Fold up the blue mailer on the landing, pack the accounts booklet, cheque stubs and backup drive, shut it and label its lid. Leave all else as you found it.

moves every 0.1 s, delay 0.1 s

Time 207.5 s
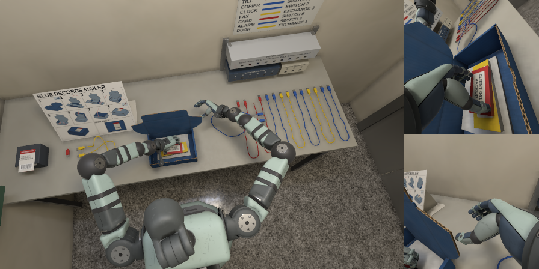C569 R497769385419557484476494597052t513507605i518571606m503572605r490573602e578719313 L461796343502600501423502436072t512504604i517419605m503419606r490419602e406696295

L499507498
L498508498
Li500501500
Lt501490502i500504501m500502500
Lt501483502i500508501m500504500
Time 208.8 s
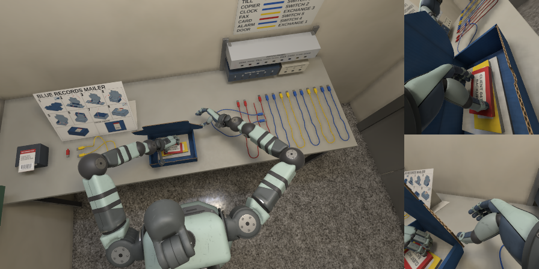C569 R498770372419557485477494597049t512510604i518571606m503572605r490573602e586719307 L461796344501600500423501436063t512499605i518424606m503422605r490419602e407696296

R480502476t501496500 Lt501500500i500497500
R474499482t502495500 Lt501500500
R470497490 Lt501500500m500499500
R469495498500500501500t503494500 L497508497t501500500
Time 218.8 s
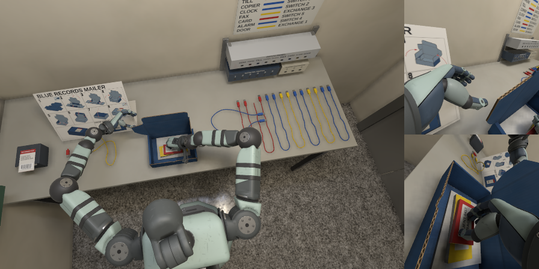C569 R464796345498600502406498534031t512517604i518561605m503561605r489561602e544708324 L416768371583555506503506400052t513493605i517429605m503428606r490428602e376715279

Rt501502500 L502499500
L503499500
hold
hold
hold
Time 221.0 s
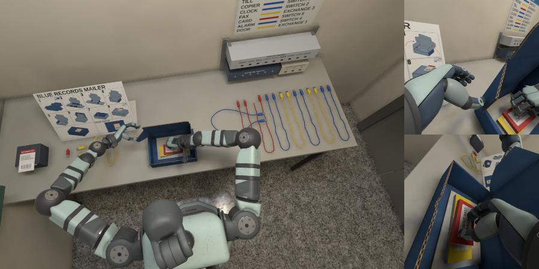C569 R464796345499600502406498534032t512517605i518561605m503561605r489561602e544708324 L422770354583555506503506400048t511489604i517429605m503428606r490428602e369710268

L530497501t503507500
Rt501506500 L529495508t503507500
L525497512498500497500t503505500
L521498514498500495500t503503501
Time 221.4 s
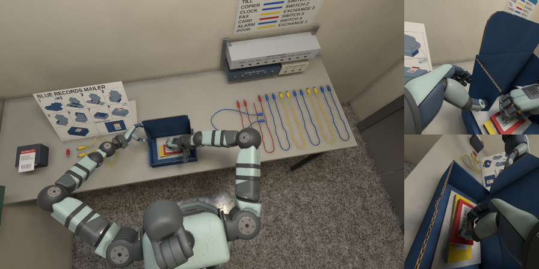C569 R464796345499600502406498534031t512518605i518561605m503561605r489561602e544708324 L434768354584555505503505400054t512495604i517429605m503428606r490428602e371708271

L517500515497499494500t503501501
L514501514497499493500t503499501
L509501508498499495500t503497500
Lt502496500
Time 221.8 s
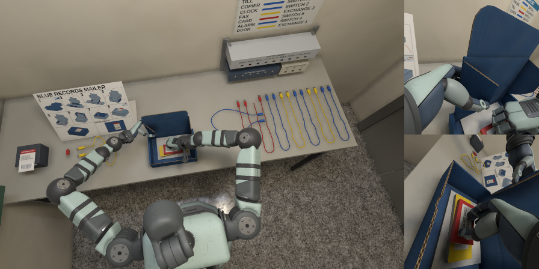C569 R464796345498600502406498534031t513518605i518561605m503561605r489561602e544708324 L441768360588547503503501400057t513498605i517429605m503428606r490428602e376711277

Rt500505499 Lt501495500
Lt501495500
Lt500499500i500502500m500502500r500502500
Lt499500500i500505500m500506500r500506500
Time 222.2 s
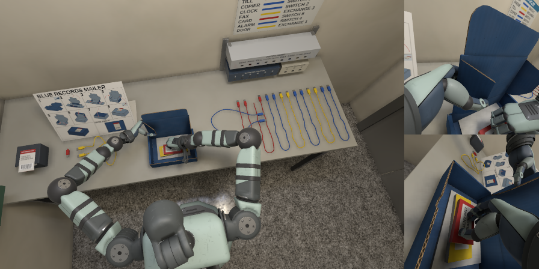C569 R464796345499600502406498534030t512518604i518561605m503561605r489561602e544708324 L441768360589546504504500400053t514495604i517429605m503428606r490428602e376712278

Li500509500m500509500r500509500
Li500510500m500510500r500510500
Li500511500m500511500r500511500
Rt501505500 Li500511500m500511500r500511500
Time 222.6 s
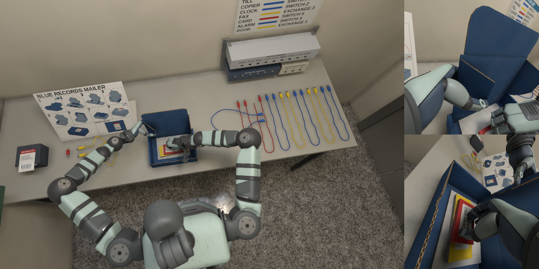C569 R464796345498600502406498534030t512518604i518561605m503561605r489561602e544708324 L441768360589546504504500400045t513496604i517439605m503438606r490438602e376712278

Lt500498500i500509500m500509500r500509500
Lt500493500i500500499m500499499r500503500
Lt501489500i500499499
Lt501484500i500503499m500501499
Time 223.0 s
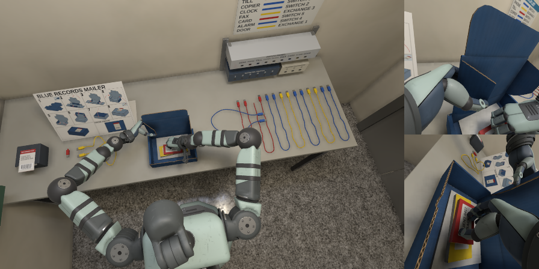C569 R464796345498600502406498534030t513518604i518561605m503561605r489561602e544708324 L441768360589546504504500400037t513495604i517445605m503445605r490447602e376712278

Lt500487499i500506498r500504500
Lt500489499i500509498m500505499r500505500
Lt500490499i500511498m500506499r500507500
Lt501490498i500511497m500506499r500503499
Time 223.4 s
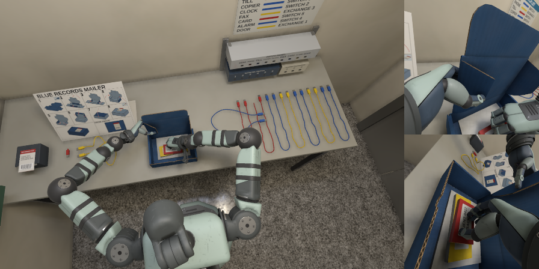C569 R464796345498600502406498534030t513518605i518561605m503561605r489561602e544708324 L441768360588546504504500400023t513484604i518449604m503448604r490449602e376712278

Lt501489498i499510497m500505499r500503499
L499500500t501488497i499510497m500505499r500503499
L498500500m500505499r500501500
Lt500491498i500509497r500501500
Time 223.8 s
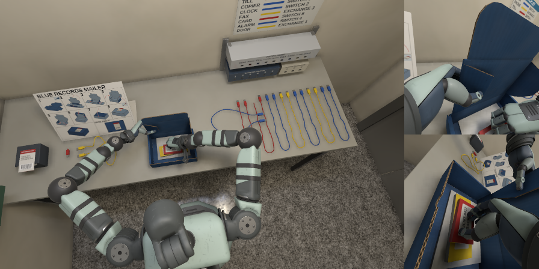C569 R465796345498600502406498534030t513518605i518561605m503561605r489561602e544708324 L441768361588546504504500400008t513475603i517455604m503454604r490454601e376712278

Lt500492498i500508497m500503499
Rt500504499 Lt500488497i499512496m500506498r500501500
hold
Lt500494498i500506498m500503499
Rt500504500 L498501500t501500500i503499500m500499500r500499500
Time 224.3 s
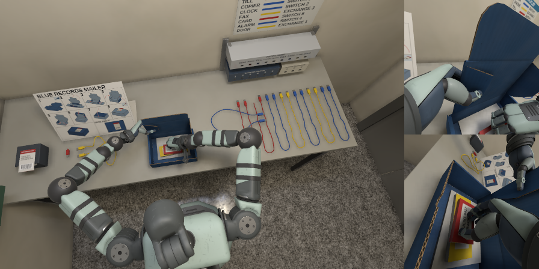C569 R465796345498600502406498534030t513518604i518561605m503561605r489561602e544708324 L441768361589546504504501400005t513474603i515458604m503457604r490454601e376712278

L497501499i503498500m500498500
L497501499t500500499m500498500r500498500
Rt500504500 L494500499t500500499i500499499m500498499r500498500
R502508499 L488500497t500500499i500499499r500498500
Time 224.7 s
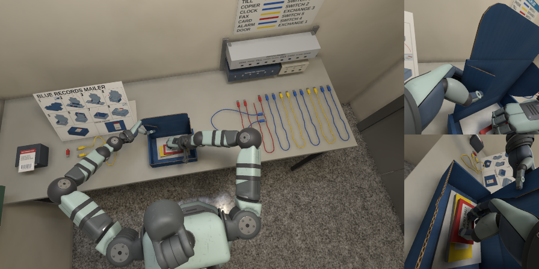C569 R464796345498600502406498534030t513518604i518561605m503561605r489561602e544708324 L441768360588546504504500400010t514477604i518454605m503454604r490453601e376712278

L483500496t500503500i500495499m500494500r500494500
L482500495t499508501i500487500m500488501r500488501
Rt500504501 L480499495t499509501i500485500m501485501r500490501
L477499494t499508501i500489501m501491501r500492500
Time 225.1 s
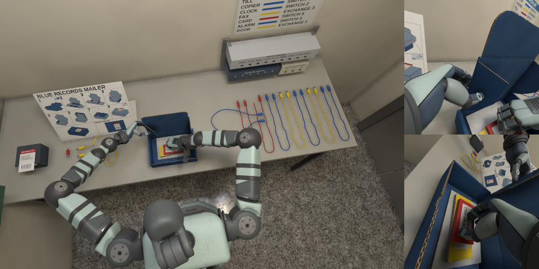C569 R464796345498600502406498534030t513518604i518561605m503561605r489561602e544708324 L434768359589546504504500400021t513481603i518448604m503448604r490447602e373712275

L474500494t500502501i500496501m501497501
L473500494t500498500i500501501r500498500
L480500496t500496500
Rt500504499 L491500498t500496500
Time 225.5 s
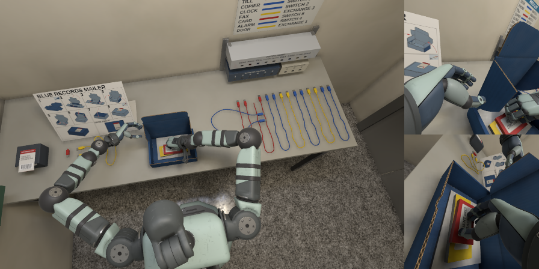C569 R464796345498600502406498534030t513518605i518561605m503561605r489561602e544708324 L423768356589546504504501400036t512487605i518438605m504439605r490439602e370712270

Rt500504499 Lt500496500
hold
hold
L501500500
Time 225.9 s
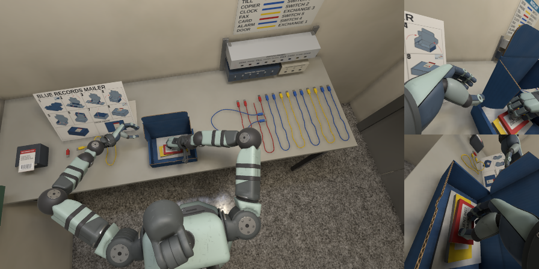C569 R464796345498600502406498534030t513518605i518561605m503561605r489561602e544708324 L420768356589546504504501400030t512483604i518440605m504439605r490439602e369713269

hold
L502500501
hold
hold
hold
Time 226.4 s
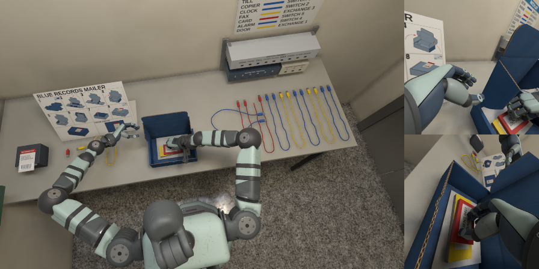C569 R464796345498600502406498534030t513518604i518561605m503561605r489561602e544708324 L421768356589546504504501400030t512482604i518440605m504439605r490439602e369713269

Lt504498500i500496500m500499500
Lt524487498i501481499m500490502r500496501
Lt541470488i503461493m499470502r498479501
Lt540454474i504454484m500446490r497461495
Lt517447463i503464481m500446480r496451484
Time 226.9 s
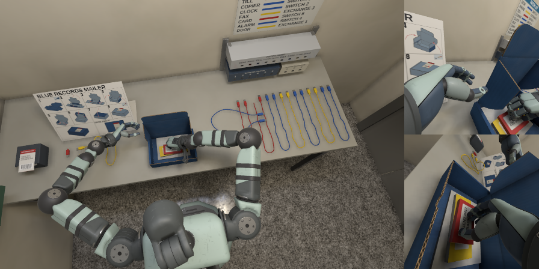C569 R464796345498600502406498534030t513518604i518561605m503561605r489561602e544708324 L421768356589546504504501400035t536471603i519420605m503427608r489432603e369713269

Lt494456468i502480485r497462480
Lt489476482i501491492r499479485
Lt493491493i501493493m500494494r500491491
Lt494497499r500496496
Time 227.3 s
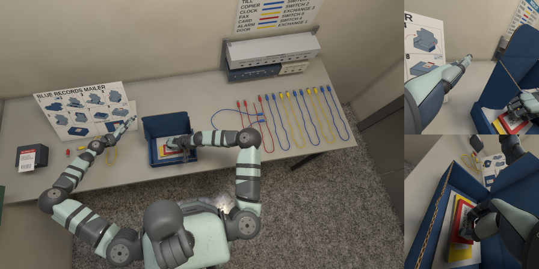C569 R464796345498600502406498534030t513518604i518561605m503561605r489561602e544708324 L421768356589546504504501400025t552416564i522384586m503374589r485382586e369713269

L500488500t496498499
L500466500
L504456501502500503500
L510460502505499507500
